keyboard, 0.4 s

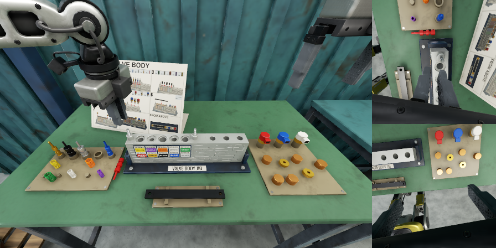R 263 109 264, 0 100 0, 99 0 14, 110. L -173 229 300, -4 100 7, 25 -6 97, 14. Base. Head -8 40. Camera 442, 0 64 77, 100 0 0

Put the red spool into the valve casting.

L> a46 f3 s41 i6 e26 j6
